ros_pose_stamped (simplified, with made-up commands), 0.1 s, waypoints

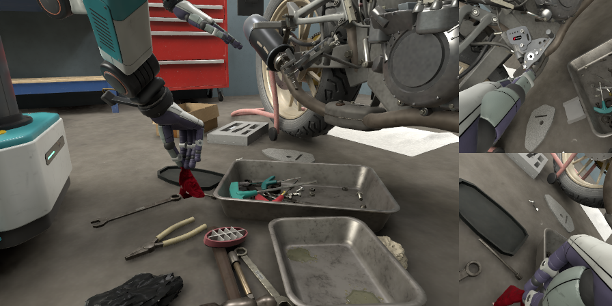R 373 -60 120, 4 -8 -100, 79 61 -2, 0, tips 17 48 121, 21 58 121, 5 50 124, -13 48 120, -28 50 106. L 480 140 342, 0 0 -100, -97 25 0, 27, tips 55 -104 74, 27 -141 91, 5 -150 97, -17 -141 93, -40 -120 81. Camera 282 -639 320, 31 90 -30, 94 -33 -2
right_pose: {position: {x: 0.3728, y: -0.0605, z: 0.1201}, orientation: {x: 0.439, y: 0.897, z: -0.028, w: 0.036}}
right_gripper: {position: 0.0000}
right_thumb: {thumb_x: 0.0169, thumb_y: 0.0478, thumb_z: 0.1215}
right_index: {index_x: 0.0212, index_y: 0.0576, index_z: 0.1215}
right_middle: {middle_x: 0.0045, middle_y: 0.0502, middle_z: 0.1242}
right_ring: {ring_x: -0.0126, ring_y: 0.0482, ring_z: 0.1199}
right_little: {little_x: -0.0279, little_y: 0.0499, little_z: 0.1062}
left_pose: {position: {x: 0.4801, y: 0.1398, z: 0.3421}, orientation: {x: -0.610, y: 0.792, z: 0.001, w: 0.002}}
left_gripper: {position: 0.0265}
left_thumb: {thumb_x: 0.0553, thumb_y: -0.1040, thumb_z: 0.0741}
left_index: {index_x: 0.0268, index_y: -0.1412, index_z: 0.0911}
left_middle: {middle_x: 0.0047, middle_y: -0.1498, middle_z: 0.0971}
left_ring: {ring_x: -0.0175, ring_y: -0.1410, ring_z: 0.0927}
left_little: {little_x: -0.0397, little_y: -0.1202, little_z: 0.0809}

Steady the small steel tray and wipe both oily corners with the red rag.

right_pose: {position: {x: 0.3718, y: -0.0604, z: 0.1327}, orientation: {x: 0.439, y: 0.898, z: -0.026, w: 0.033}}
right_thumb: {thumb_x: 0.0175, thumb_y: 0.0645, thumb_z: 0.1122}
right_index: {index_x: 0.0207, index_y: 0.0529, index_z: 0.1206}
right_middle: {middle_x: 0.0051, middle_y: 0.0416, middle_z: 0.1203}
right_ring: {ring_x: -0.0126, ring_y: 0.0485, ring_z: 0.1198}
right_little: {little_x: -0.0279, little_y: 0.0504, little_z: 0.1067}
left_pose: {position: {x: 0.4804, y: 0.1394, z: 0.3417}, orientation: {x: -0.610, y: 0.792, z: 0.001, w: 0.002}}
left_thumb: {thumb_x: 0.0553, thumb_y: -0.1040, thumb_z: 0.0740}
left_index: {index_x: 0.0268, index_y: -0.1411, index_z: 0.0908}
left_middle: {middle_x: 0.0048, middle_y: -0.1497, middle_z: 0.0965}
left_ring: {ring_x: -0.0173, ring_y: -0.1409, ring_z: 0.0930}
left_little: {little_x: -0.0397, little_y: -0.1203, little_z: 0.0808}
